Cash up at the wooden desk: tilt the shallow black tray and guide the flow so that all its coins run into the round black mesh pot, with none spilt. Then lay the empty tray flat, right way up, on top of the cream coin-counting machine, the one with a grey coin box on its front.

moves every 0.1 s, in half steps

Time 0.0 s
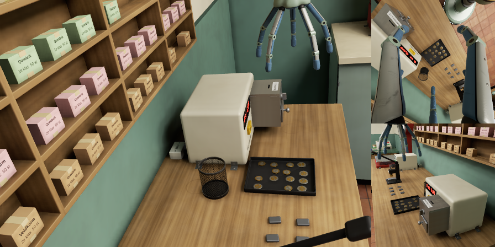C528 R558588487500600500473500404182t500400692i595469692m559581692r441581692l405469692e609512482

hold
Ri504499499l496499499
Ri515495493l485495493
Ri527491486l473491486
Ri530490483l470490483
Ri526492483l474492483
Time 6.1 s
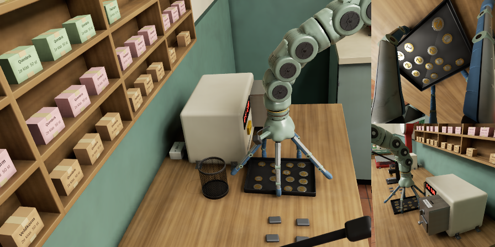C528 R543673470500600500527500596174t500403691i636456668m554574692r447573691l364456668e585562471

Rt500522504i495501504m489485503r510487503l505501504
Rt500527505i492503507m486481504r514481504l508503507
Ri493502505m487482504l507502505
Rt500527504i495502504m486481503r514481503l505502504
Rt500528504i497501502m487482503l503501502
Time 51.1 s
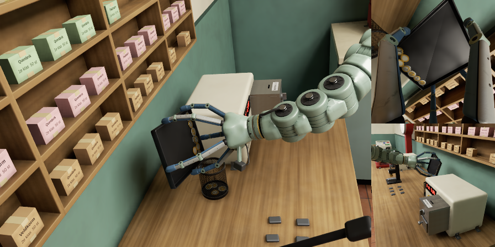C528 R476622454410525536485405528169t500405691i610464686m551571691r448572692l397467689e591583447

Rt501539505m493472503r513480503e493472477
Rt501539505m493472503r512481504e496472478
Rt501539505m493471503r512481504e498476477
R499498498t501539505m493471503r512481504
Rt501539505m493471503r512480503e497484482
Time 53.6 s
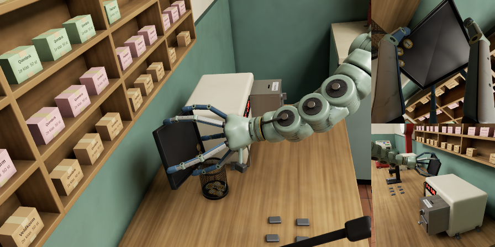C528 R477623454410524536486405528169t500405692i610464686m551571691r448572692l397467689e590575437

R500498500t502539505m493470503r511481503
Rt502539505m493470503r511481503
R500498504496502501500t502539505m493470503r511481503
R502492512489506506500t502539505m493470503r511481503
R505488519484508508500t502539505m493470503r511481503
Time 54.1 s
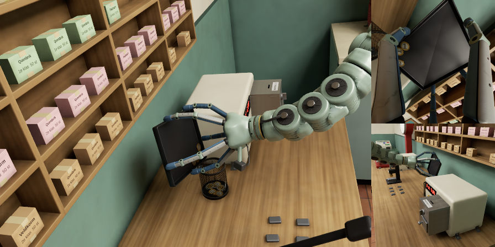C528 R477622455410523537490406533169t500405692i610464686m551571691r448572692l397467689e590575437

R506488521484510508500t502539505m493470503r511481503
R507490519484510508500t502539505m493470503r510481503
R507492519483510511500t502539505m493470503r510481503
R506492517486508509500t502539505m493470503r510481503
Rt502539505m493470503r510481503
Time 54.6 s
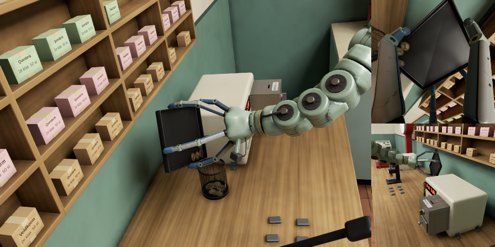C528 R479620461411522541500411546169t500405692i609464686m551571691r448572692l397467689e591573439

R516498492498500501500t502539505m493470503r510481503
R549500476t502539505m493470503r510481503
R545498479t502539505m493470503r510481503
R489500506t502539505m493470503r510481503
R450504527t502539504m493470503r510481503
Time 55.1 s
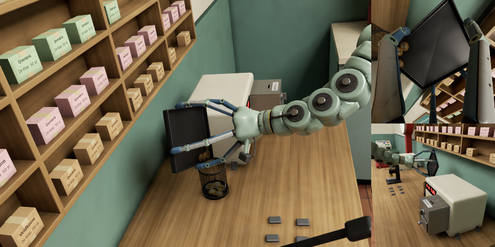C528 R482620460412522541500412547169t500405692i609464686m551571691r448572692l397467689e594570437

R463502520t502539504m493470503r510482503
Rt502539505m493470503r510482503
Rt502539505m493470503r510481503
Rt502539505m493470503r510481503
Rt502539504m493470503r510481503
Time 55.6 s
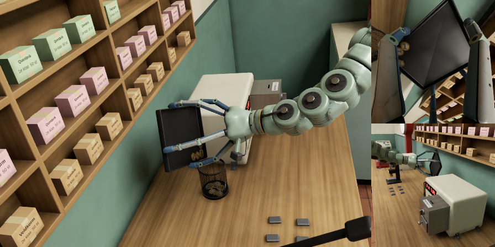C528 R479620461411522541500412547169t500405691i609464686m551571691r448572692l397467689e591573439

Rt502539504m493470503r510482503
R500500500t502539505m493470503r510482503
R501500497501500502500t502539505m493470503r510482503
R519502489t502539505m493470503r510482503
R550502473501500502500t502539504m493470503r510482503
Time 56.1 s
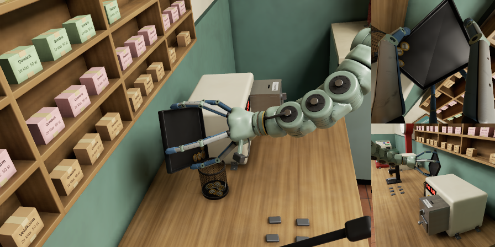C528 R480620460411521541500411546169t500405692i609464686m551571691r448572692l397467689e592573438

R544498479t502539504m493470503r510482503
R488498507t502539505m493469503r510482503
R450502527t502539505m493469503r510482503
R463502520t502539505m493469503r510482503
Rt502539504m493469503r510482503
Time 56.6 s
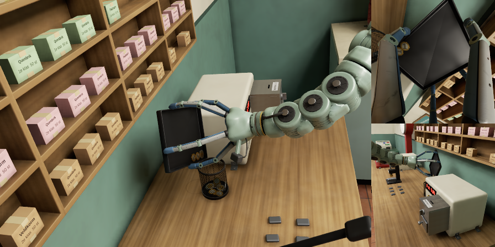C528 R479620460411521541501411546169t500405692i609464686m551571691r448572692l397467689e591574439

Rt502539504m493469503r510482503
Rt502539505m493469503r509482503
Rt502539505m493469503r509482503
Rt502539505m493469503r509482503
R501502497504500500500t502539504m493469503r509482503
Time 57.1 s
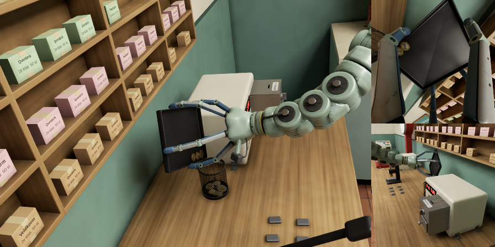C528 R479620460411521541501411546169t500405692i609464686m551571691r448572692l397467689e591574439

R503506490516498498500t502539504m493469503r509482503
R503510484525496497500t502539505m493469503r509482503e497522482
R503514484527494498500t502539505m493469503r509482503
R504516488527496498500t502539505m493469503r509482503
R504518488529496498500t502539504m493469503r509482503
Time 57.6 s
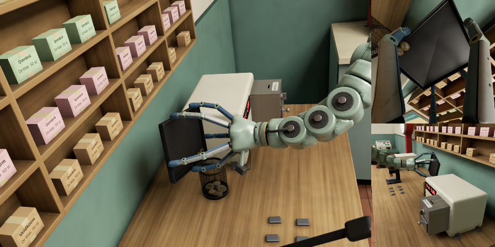C528 R480623457410513542497403525169t500405692i609464686m551571691r448572692l397467689e591580436

R503514486523498498500t502539504m493469503r509482503
R502506493513500500500t502539505m493469503r509482503
R517500494t502539505m493469503r509482503
R549500477t502539505m493469503r509482503
R544498479t502539504m493469503r509482503
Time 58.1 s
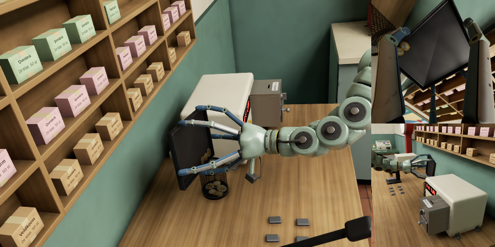C528 R486624452410510541497401516169t500405691i609464686m551571691r448572692l397467689e594582433

R487498505t502539504m492469503r509482503
R448502526t502539505m492469503r509482503
R463500520t502539505m492469503r509482503
Rt502539505m492469503r509482503
R502500499500498500500t502539504m492469503r509482503
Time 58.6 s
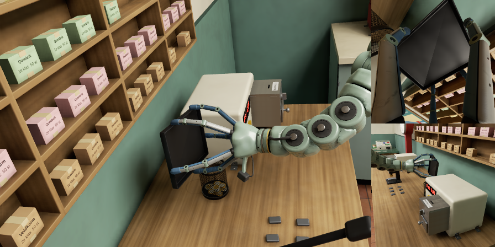C528 R480624455410510542497401517169t500405692i609464686m551571691r448572692l397467689e591585435

Rt502539504m492469503r509482503
Rt502539505m492469503r509482503
R500498500t502539505m492469503r509482503
R500496500t502539505m492469503r509482503
R500488500t502539504m492469503r509482503e499486496
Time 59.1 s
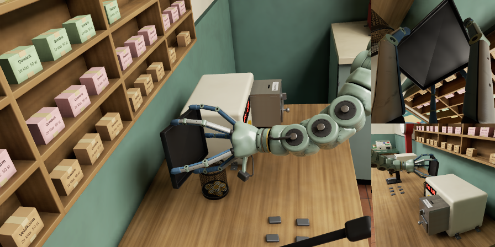C528 R480624456410510542496401517169t500405692i609464686m551571691r448572692l397467689e591584435

R500476500t502539504m492469503r509482503e499474496
R500462500t502539505m492469503r509482503e499462498
R500452500t502539505m492469503r509482503e502452499
R499442498t502539505m492469503r508482503e502444499
R500442500t502539504m492469503r508482503e502444499
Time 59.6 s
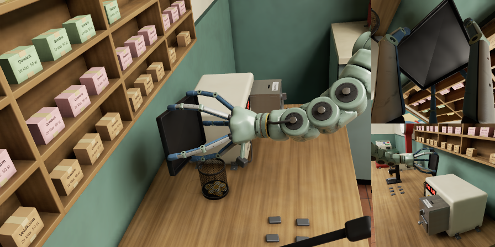C528 R480612455410510542496401517169t500405692i609464686m551571691r448572692l397467689e591573435

R501446502t502539504m492469503r508482503e502446499
R500454500t502539505m492469503r508482503e500454500
R500454500t502539505m492469503r508482503e500454500
R500452500t502539505m492469503r508482503e502452499
R502452499t502539504m492469503r508482503e500452500
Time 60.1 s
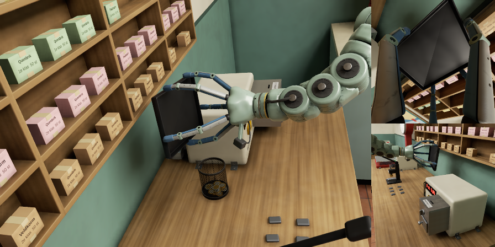C528 R480599456410510542496401517169t500405692i609464686m551571691r448572692l397467689e591560435

R502452499t502539504m492469503r508482503e503454501
R500454500t502539505m492469503r508482503e501456502
R498456501t502539505m492469503r508482503e498456501
R500462500t502539505m492469503r508482503e498460501
R500472500t502539504m492469503r508482503e500472500
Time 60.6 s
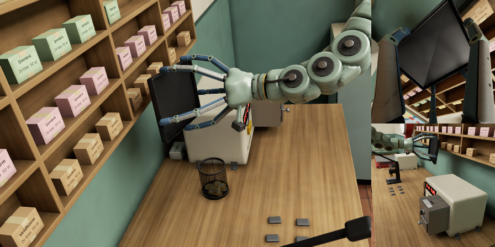C528 R480588455410510542496401517169t500405692i609464686m551571691r448572692l397467689e591548435

R501486502t502539504m492469503r508482503e500486500
Rt502539505m492468503r508482503e500496500
Rt502539505m492468503r508482503
R499494498t502539505m492468503r508482503
Rt502539504m492468503r508482503
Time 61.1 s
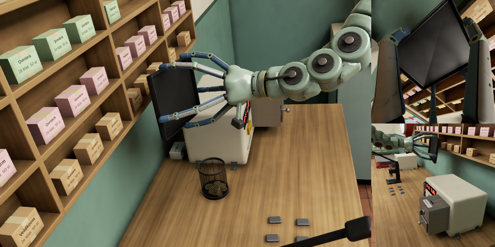C528 R480587456410510542496401517169t500405692i609464686m551571691r448572692l397467689e591547435

Rt502539504m492468503r508482503
R508498510500504487500t502539505m492468503r508482503
R519498523498506471500t502539505m492468503r508482503
R527496533496506461500t502539505m492468503r508482503
R532502541494506455500t502539504m492468503r508482503
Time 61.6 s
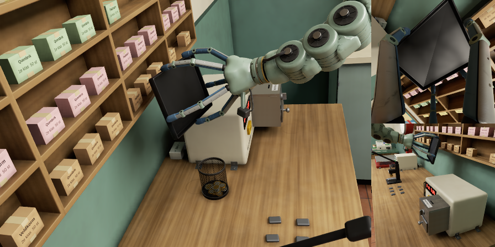C528 R485588461416530545476405518169t500405691i609464686m551571691r448572692l397467689e592536435

R538506550491504454500t502539504m492468503r508482503
R544510556489500453500t502539505m492468503r508482503
R550512565484496452500t502539505m492468503r508482503
R556520575482492451500t502538505m492468503r508482503
R559524583482490451500t502539504m492468503r508482503
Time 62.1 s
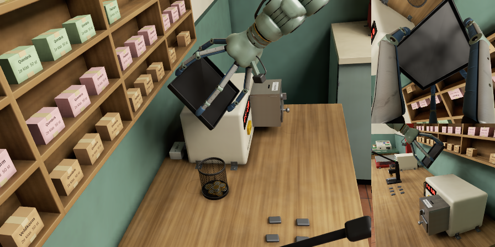C528 R499594478435567536438426527169t500405691i609464686m551571691r448572692l397467689e593514451

R563530594482490451500t502538504m492468503r508482503
R556532599481490456500t502538505m492468503r508482503
R552534605481490460500t502538505m492468503r507482503
R544532607481488466500t502538505m492468503r507482503
R542530606483488472500t502538504m492468503r507482503
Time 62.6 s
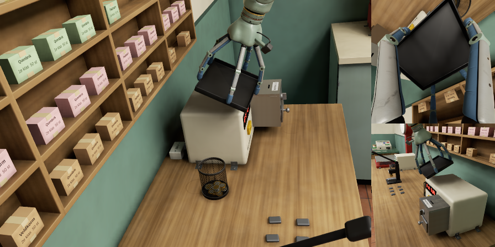C528 R513603501460589519416455530169t500405692i609464686m551571691r448572692l397467689e592511479

R538532603486488475500t502538504m492468503r507482503
R532536597489488476500t502538505m492468503r507482503
R520538582490492478500t502538505m492468503r507482503
R512542566493496481500t502538505m492468503r507482503e465586556
R503542544495498487500t502538504m492468503r507482503e473582547
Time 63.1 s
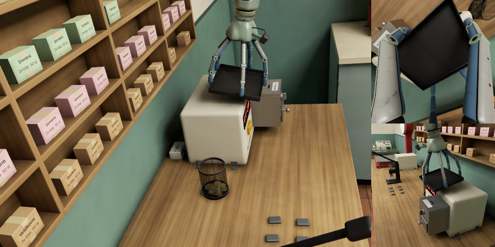C528 R521615525480598506406479526169t500405692i609464686m551571691r448572692l397467689e585527499

R502536523497500491500t502538504m492468503r507482503e484574532
R501528508498500494500t502538505m492468503r507482503e488554519
R499522503t502538505m492468503r507482503
R500514500t502538505m492468503r507482503
Rt502538504m492468503r507482503
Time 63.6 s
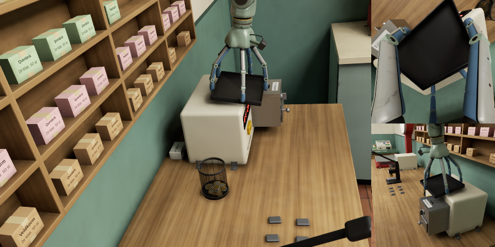C528 R522620527483598505405482527169t500405692i609464686m551571691r448572692l397467689e583539504

Rt502538504m492468503r507482503
Rt502538504m492468503r507482503
Rt502538505m492468503r507482503
R498506501t501519504i497501502m495485503r504491502
R498508501t500499500i501500500m500499500r500499500
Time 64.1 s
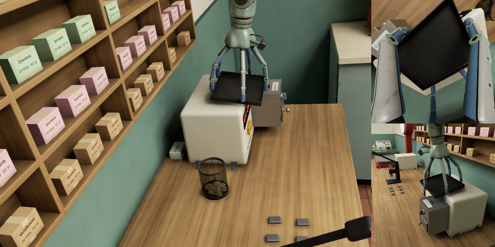C528 R522621527483598504405483527170t500404691i610464686m552571691r447572692l397467689e583540504

Ri499500500m500501500r499501500
R498508501t500499500i499500500m501501500r499501500
Rt500500501m501502500r499502500
Rt500499500m502502500r499502500
R500496500t500497500i511496494m506509500r495506500l485495492
